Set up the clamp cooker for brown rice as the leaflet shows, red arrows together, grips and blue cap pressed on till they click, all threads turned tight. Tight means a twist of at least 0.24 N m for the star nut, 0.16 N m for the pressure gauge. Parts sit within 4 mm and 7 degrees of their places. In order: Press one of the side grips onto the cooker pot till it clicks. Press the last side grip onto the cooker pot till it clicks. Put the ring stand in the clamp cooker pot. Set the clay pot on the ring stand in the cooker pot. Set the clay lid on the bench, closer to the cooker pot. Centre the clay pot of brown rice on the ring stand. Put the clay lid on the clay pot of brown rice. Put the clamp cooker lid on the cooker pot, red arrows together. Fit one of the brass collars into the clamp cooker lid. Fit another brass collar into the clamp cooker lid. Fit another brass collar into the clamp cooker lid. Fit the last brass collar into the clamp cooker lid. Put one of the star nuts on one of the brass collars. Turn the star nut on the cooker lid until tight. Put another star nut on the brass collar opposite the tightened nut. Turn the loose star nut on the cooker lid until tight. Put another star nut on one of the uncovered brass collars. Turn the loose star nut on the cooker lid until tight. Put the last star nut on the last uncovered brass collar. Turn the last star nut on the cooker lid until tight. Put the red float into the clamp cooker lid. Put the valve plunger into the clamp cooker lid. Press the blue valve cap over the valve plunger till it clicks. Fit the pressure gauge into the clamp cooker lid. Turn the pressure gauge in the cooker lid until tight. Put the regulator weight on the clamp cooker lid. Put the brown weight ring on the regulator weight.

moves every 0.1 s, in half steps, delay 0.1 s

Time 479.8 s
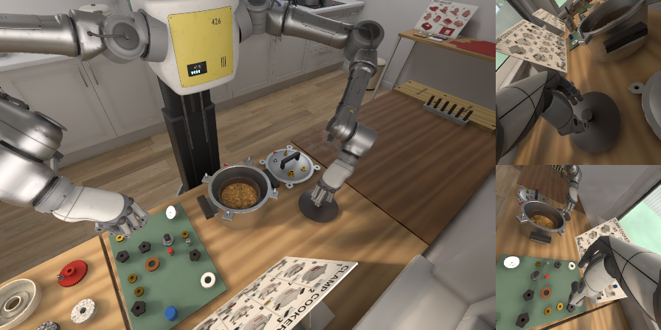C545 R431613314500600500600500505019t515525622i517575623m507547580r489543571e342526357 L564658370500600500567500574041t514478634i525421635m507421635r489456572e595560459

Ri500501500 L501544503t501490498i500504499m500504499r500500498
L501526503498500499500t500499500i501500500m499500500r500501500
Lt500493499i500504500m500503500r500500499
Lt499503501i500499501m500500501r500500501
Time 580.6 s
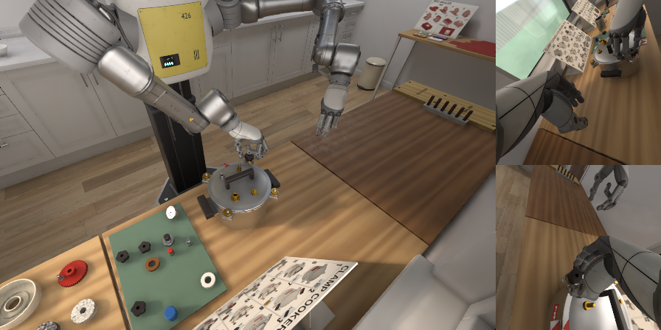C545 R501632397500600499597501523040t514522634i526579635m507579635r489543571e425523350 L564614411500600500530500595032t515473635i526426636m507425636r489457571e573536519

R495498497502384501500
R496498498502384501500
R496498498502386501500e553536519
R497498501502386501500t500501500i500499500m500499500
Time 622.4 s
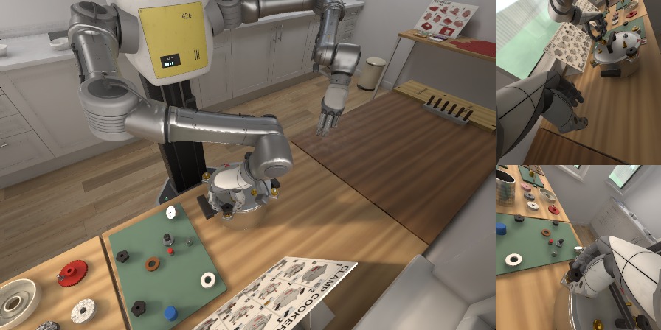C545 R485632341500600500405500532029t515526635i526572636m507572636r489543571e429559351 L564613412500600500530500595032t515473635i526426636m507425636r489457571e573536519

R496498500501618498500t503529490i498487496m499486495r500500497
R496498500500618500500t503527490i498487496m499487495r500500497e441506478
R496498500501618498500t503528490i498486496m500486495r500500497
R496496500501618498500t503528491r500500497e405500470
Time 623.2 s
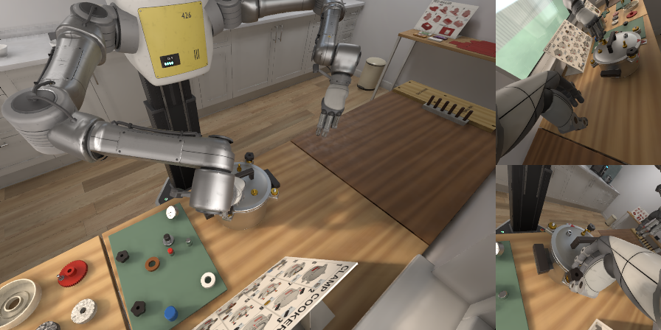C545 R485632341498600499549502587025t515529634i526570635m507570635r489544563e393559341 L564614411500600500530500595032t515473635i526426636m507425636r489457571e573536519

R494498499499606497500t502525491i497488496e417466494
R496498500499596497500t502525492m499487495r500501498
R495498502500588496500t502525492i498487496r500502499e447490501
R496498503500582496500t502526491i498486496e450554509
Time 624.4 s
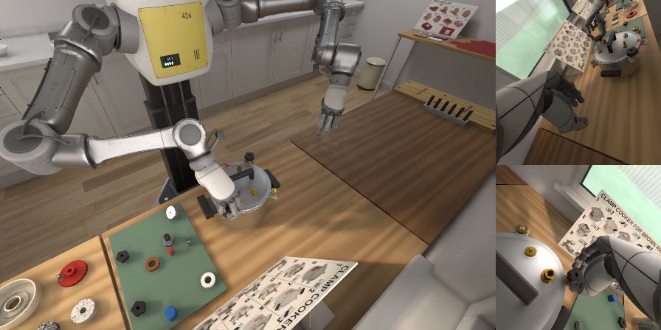C545 R485632341500600500566500425028t515527634i526572635m506571636r489547560e378584347 L564614411500600500530500595032t515473635i526426636m507425636r489457571e573536519

Rt500501500i500501500m500501500
Rt500499500i500502500m500502500
Rt499495499i500506499m500507499r500499502
Rt499494499i500507499r500498506
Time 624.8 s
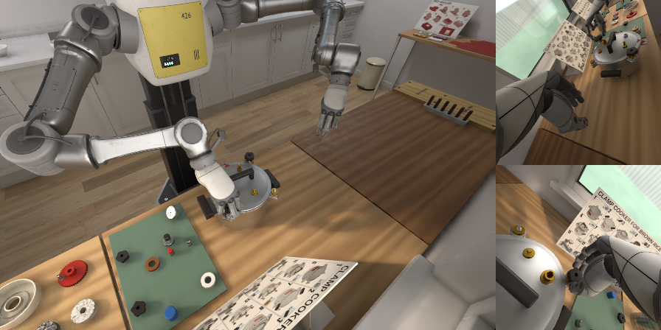C545 R485632341500600500565500424033t515526634i526575635m507574636r489547561e379584347 L564613411500600500530500595032t515473635i526426636m507425636r489457571e573536519

Rt499496500i500505500r500497507
R497498501500496500500i500501500r500498507
R497500501500464500500r500499505
R499500502500422500500t500501500
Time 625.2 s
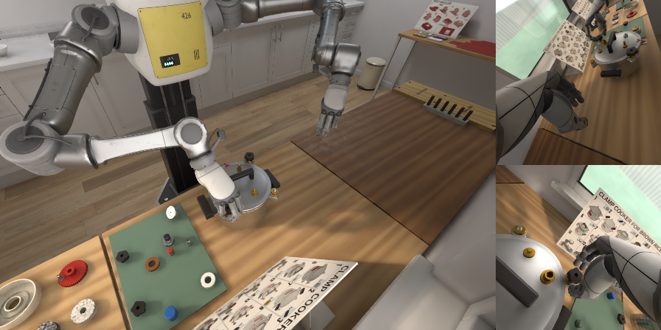C545 R485632341500600500572500431041t514522634i526579635m507579635r489544569e377583347 L564614411500600500530500595032t515473635i526426636m507425636r489457571e573536519

R497498501500394500500r500500502e462422478
R496496500501388498500
R496496498501396498500e507396474
R498494499503406499500
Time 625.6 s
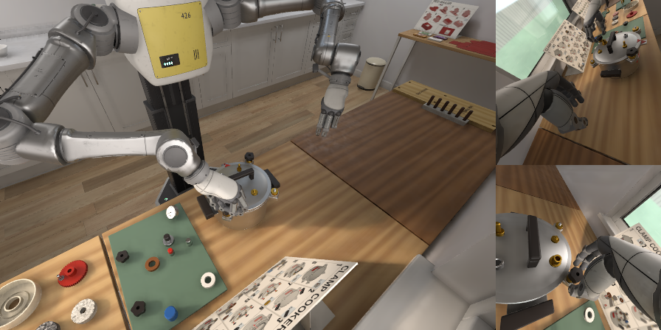C545 R484633341499600499600501499041t514522634i526579635m507579635r489544571e373565342 L564613411500600500530500595032t515473635i526426636m507425636r489457571e573536519

R499494497503412499500
R500494500503412499500
R501494503503408499500
R500494504503400499500
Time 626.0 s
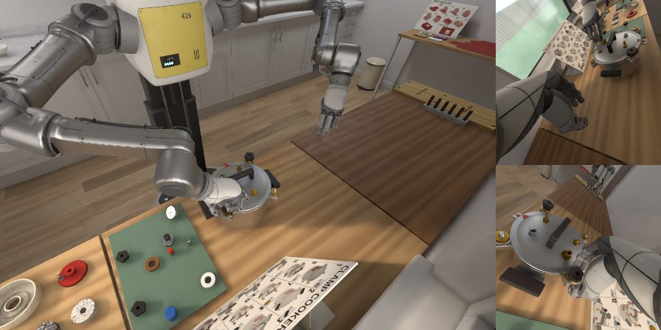C545 R484632340500600498581501559041t514522634i526579635m507579635r489544571e383559340 L564613411500600500530500595032t515473635i526426636m507425636r489457571e573536519

R500496504502392501500
R500498504502388501500
R500498504501386503500e631506522
R500496504501388503500t501504500i499497500m500496500
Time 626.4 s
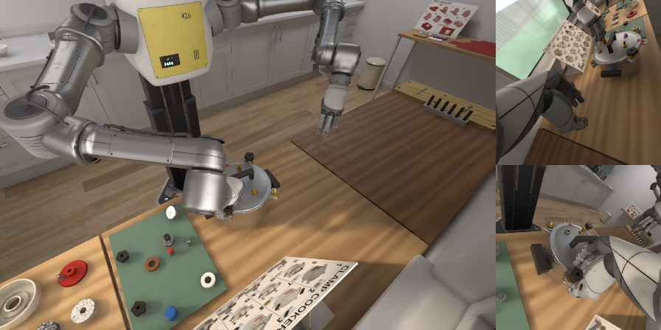C545 R485632340501600499516500599041t514522634i526579635m507579635r489544571e403563343 L564614411500600500530500595032t515473635i526426636m507425636r489457571e573536519

R498496504500390504500t501507500i499493500m500493500
R498498504500424504500t502510500i500491500m500490500
R498498504t500502500i500500501m500499500
R495500502499530502500t501511497i500498499m500497498r500500498e487496495
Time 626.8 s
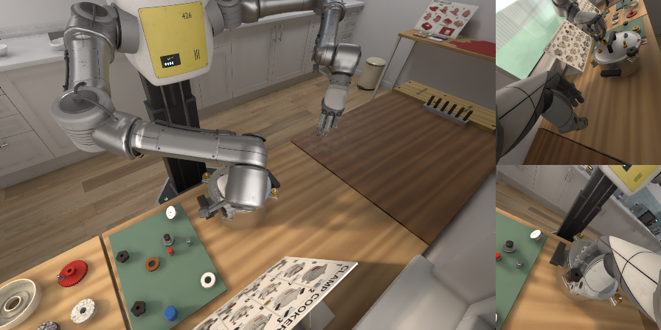C545 R485632341500600500463500593029t515527634i526573635m507572635r489544571e418563347 L564614411500600500530500595032t515473635i526426636m507425636r489457571e573536519

R495500502499580502500t502522493i499493497m500493496r500500497
R495498502500610500500t503527491i498489497m499489496r500500497
R495498502501618498500t502525491r500500497e389500475
R495496502501618498500t502526491i498489497m499489496r500500497
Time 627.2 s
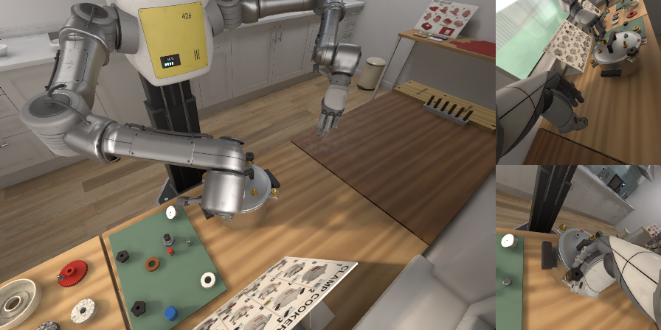C545 R485632340499600499520501598025t515530633i525572634m506572634r489544568e407562343 L564614411500600500530500595032t515473635i526426636m507425636r489457571e573536519

R496498503499616497500t502525492i499488497m500488496r500500497
R496498503499608497500t502525492r500501497
R497498501500598496500t502525492r500501497e429474496
R497498501500590496500t502525492r500501497e445486500
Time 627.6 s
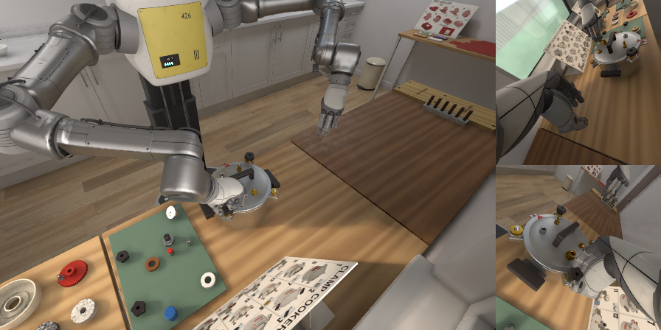C545 R485632340498600499588502548025t515531634i526572635m506571634r489545564e381557340 L564613411500600500530500595032t515473635i526426636m507425636r489457571e573536519

R498498504500586496500t502525492r500501497e448534509
R499498506499584497500t502525492e453594520
R498498504499592497500t502525492r500501498e471624530
R499498502499606497500t502525491r500501499
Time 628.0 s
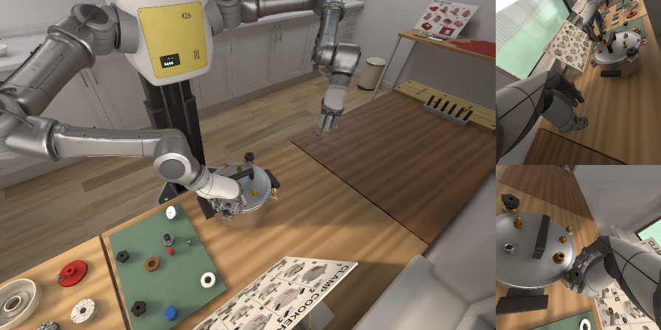C545 R485632341498600500599502488025t515531634i526572635m506571634r489546561e372571344 L564614411500600500530500595032t515473635i526426636m507425636r489457571e573536519

R499498502497616496500t501525491
R499498502496618498500t501525491
R500498500498600499500t501514496i499493498m500494498
R500496500498562499500t500501500i500499500m500499500
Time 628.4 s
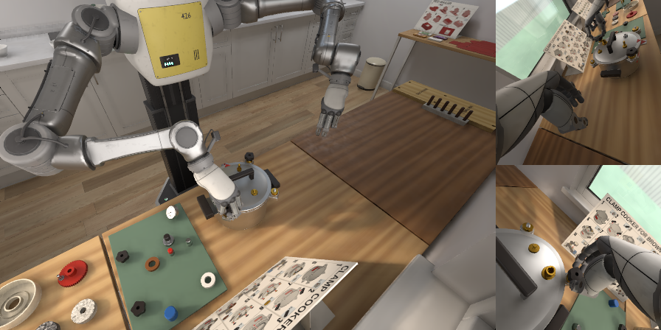C545 R485632341500600501562501422025t515530634i526572635m507571634r489546560e379589349 L564613411500600500530500595032t515473635i526426636m507425636r489457571e573536519

R498498499497528501500t500499500i500501500m500501500
hold
R497498501i500502500m500501500
Rt500501500m500502500
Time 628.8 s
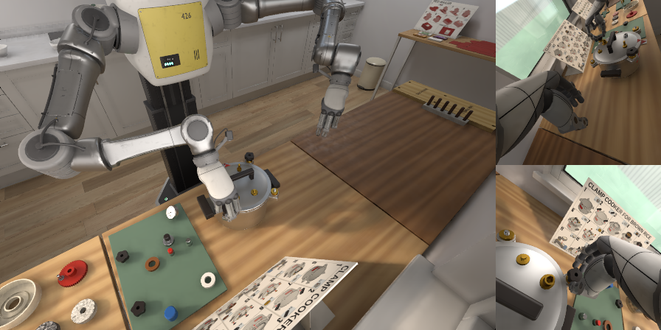C545 R485632341500600500552500414029t515527634i526574635m507572635r489546560e383591350 L564613411500600500530500595032t515473635i526426636m507425636r489457571e573536519

Rt500497500i500505500m500505500
Rt499494499i500505500m500506500r500498505
Rt499494499
Rt499497500i499501500r500499506
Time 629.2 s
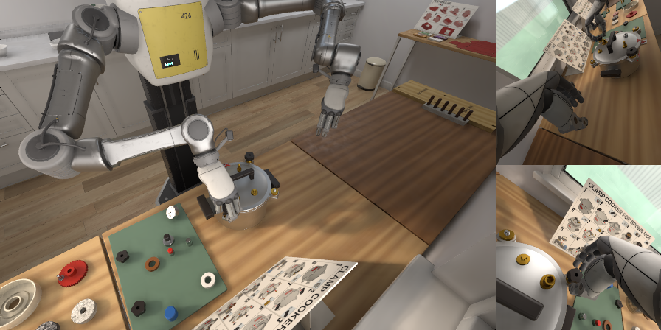C545 R485632341500600500552500415040t514523633i526579635m507578635r489545564e383591350 L564614411500600500530500595032t515473635i526426636m507425636r489457571e573536519

R497498501500480500500r500499506
R497498501500438500500t500501501m500500501r500499506
R496498500500406500500e440438477
R496498500501392498500
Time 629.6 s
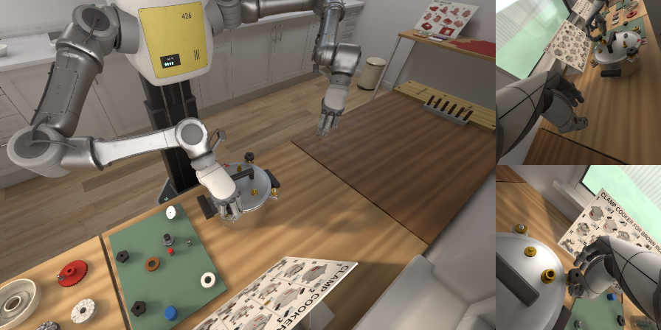C545 R485632341499600499573500432040t514522634i525579635m507579635r489543570e379588349 L564614411500600500530500595032t515473635i526426636m507425636r489457571e573536519

R496496500503392499500
R497496501504396497500
R498494499504402497500e520408475
R499494497501406498500
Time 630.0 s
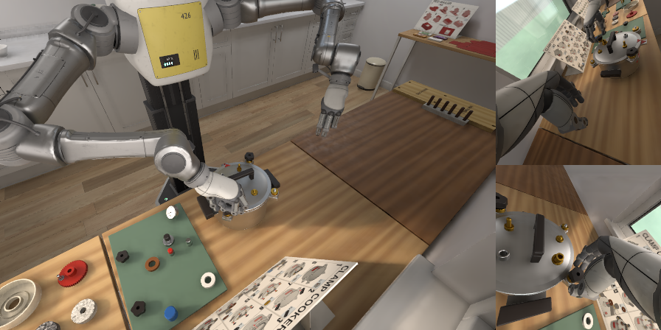C545 R484633341499600499599502510040t514523634i525579635m507579636r489543571e373567342 L564613411500600500530500595032t515473635i526426636m507425636r489457571e573536519

R499492497501408498500
R499494502503402499500
R501494503504394500500
R500494504504390500500
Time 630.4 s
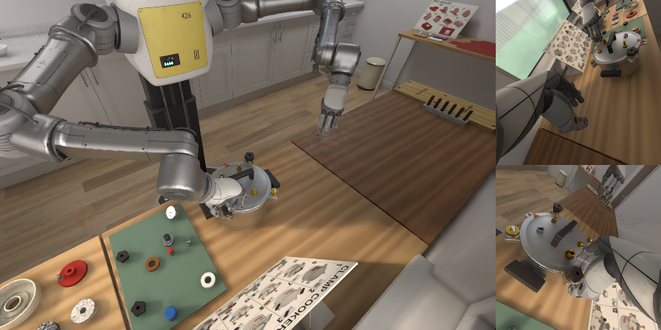C545 R484632340500600498577501564040t514523634i525579635m507579636r489543571e381562341 L564613411500600500530500595032t515473635i526426636m507425636r489457571e573536519

R500494504502388501500
R500496504501388503500e632502520
R500496504501388503500e632482525
R500496504501388503500
